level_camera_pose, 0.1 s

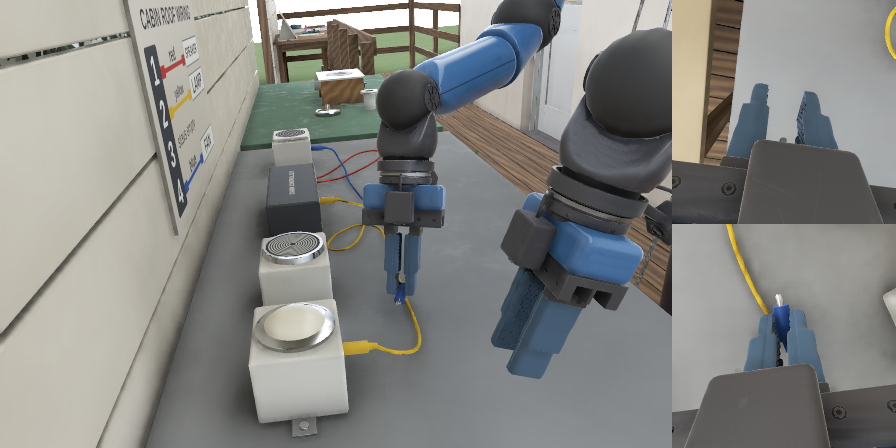R 56 335 565, -9 94 -33, -96 0 27, 11. L 133 285 362, -34 94 -3, -9 0 100, 26. Base. Camera 383, -3 40 92, 100 8 0
R514584391491594467404500527011 L533571340466594497491500600026 B500500500

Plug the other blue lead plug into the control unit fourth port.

R514584393490594467404500530000
